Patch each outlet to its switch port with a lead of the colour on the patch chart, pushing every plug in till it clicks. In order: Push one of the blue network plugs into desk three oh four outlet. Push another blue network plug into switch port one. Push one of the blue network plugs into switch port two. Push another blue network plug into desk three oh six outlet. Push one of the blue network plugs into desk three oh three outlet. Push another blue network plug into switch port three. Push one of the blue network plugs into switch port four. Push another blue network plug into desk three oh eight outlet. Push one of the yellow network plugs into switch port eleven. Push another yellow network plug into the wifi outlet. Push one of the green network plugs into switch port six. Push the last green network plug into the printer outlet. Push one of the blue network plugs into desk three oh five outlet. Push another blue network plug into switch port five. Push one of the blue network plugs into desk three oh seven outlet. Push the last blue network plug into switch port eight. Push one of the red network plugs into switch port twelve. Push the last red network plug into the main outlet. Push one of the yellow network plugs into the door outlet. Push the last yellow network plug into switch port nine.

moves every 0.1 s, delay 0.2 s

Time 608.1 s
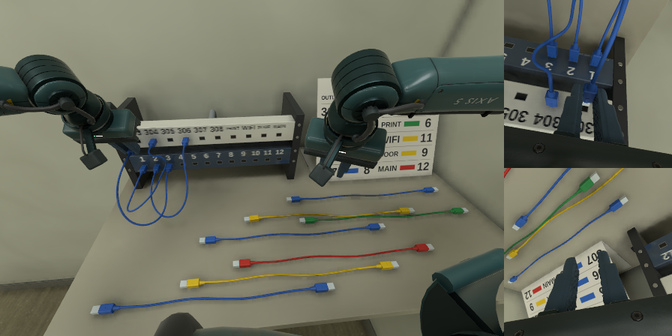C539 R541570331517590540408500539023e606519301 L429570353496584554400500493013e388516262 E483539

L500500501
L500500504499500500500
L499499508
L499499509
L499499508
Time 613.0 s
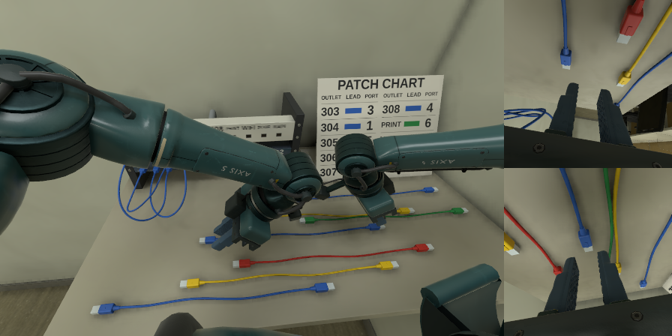C539 R574601326553585505490500600023e612534299 L484600309436577495506499400023e456526290 E483539

L490511520e497513503
L484502516
L483497509
L486494503
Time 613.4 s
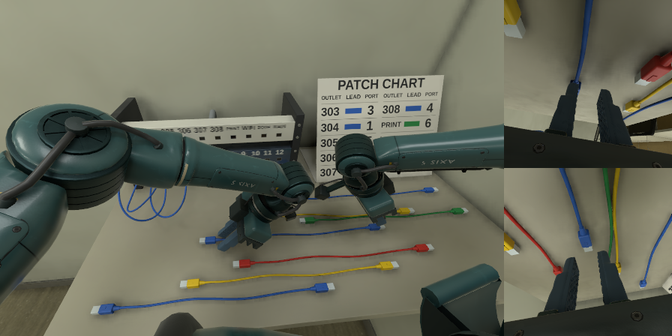C539 R574601326553585505490500600023e612534299 L481608316436576493509499400023e455532291 E483539

L491495501
L496497500
hold
hold
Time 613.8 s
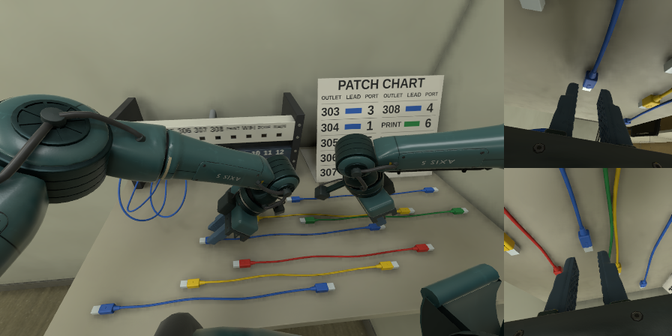C539 R574601326553585505491500600023e612534299 L476606318436577494509500400023e451530291 E483539

hold
R502504500 L499501500
R503510501 L498502499
R505516501 L498505499
R505520500 L498508499
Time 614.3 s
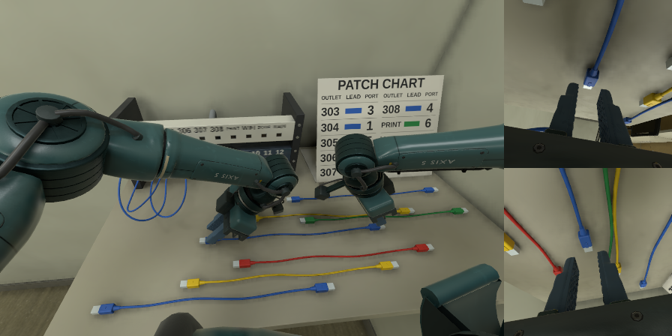C539 R574602326553585505491500600023e612534299 L476606318436577494509500400023e451530291 E483539

R504519500 L499510499
R501514500 L499510499
R500508500501500500500 L500508500
R500504500
